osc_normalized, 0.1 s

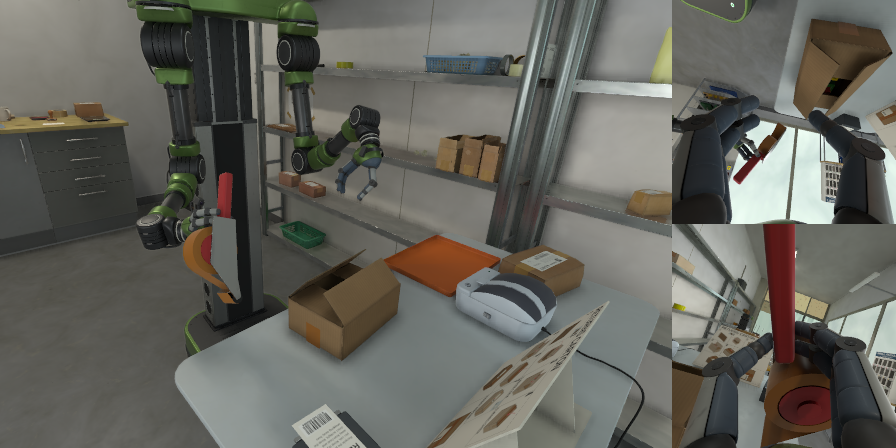R 510 -268 321, 85 22 48, 0 -91 42, 15, tips 0 -16 145, 12 17 146, -12 15 145. L 511 134 322, 3 -53 -84, 97 21 -10, 54, tips 0 36 145, 12 -35 147, -12 -35 147. Base. Camera 1321 -580 666, -71 58 -39, 62 78 4

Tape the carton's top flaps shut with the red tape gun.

[0.000, 0.000, 0.000, 0.000, 0.000, 0.000, 0.99, 0.000, 0.000, 0.000, 0.000, 0.000, 0.000, 0.000, 0.000, 0.000, 0.000, 0.000, 0.000, 0.000, 0.000, 0.000, 0.14, 0.000, 0.000, 0.000, 0.000, 0.000, 0.000, 0.000, 0.000, 0.000, 0.001, 0.023, -0.006]
